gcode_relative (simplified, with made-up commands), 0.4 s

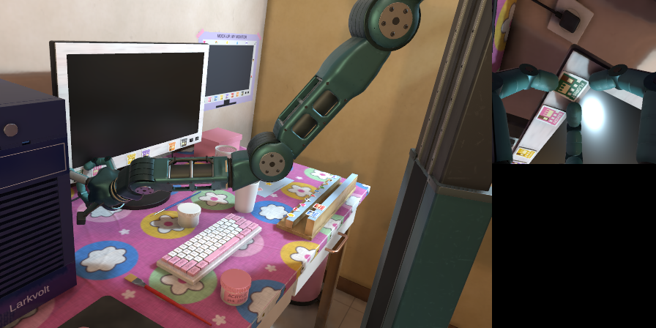R 716 37 149, 93 -36 1, -1 0 100, 37, tips 0 -27 136, 23 13 137, -23 13 137. Base. Camera 188 798 548, 14 -92 -36, -98 -19 11

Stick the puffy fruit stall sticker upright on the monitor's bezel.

G91 G1 X-31.9 Y-1.0 Z17.4 A7.1 B-2.0 C-5.3 S42.4
M100 (index) -0.5 -0.5 -1.2
M100 (middle) 0.6 -0.1 -1.1
